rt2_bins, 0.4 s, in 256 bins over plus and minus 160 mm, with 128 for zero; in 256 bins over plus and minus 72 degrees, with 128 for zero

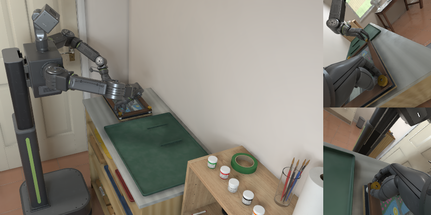R 439 -150 894, 0 0 -100, -80 60 0, 16, tips 12 25 104, 20 52 105, 5 56 105, -9 36 47, -18 35 43. L 444 157 896, 0 -1 -100, -6 100 -1, 0, tips 4 -43 98, 18 -48 106, 6 -46 105, -8 -36 47, -18 -35 43. Base. Camera -143 -1773 2000, 40 75 -52, 90 -44 6

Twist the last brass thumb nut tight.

0 128 129 128 128 128 91 252 128 128 128 128 128 128 128 127 127 128 128 128 128 128 128 128 128 128 128 128 147 255 129 127 127 128 130 128 128 130 128 128 128 128 128 128 128 128 128 128
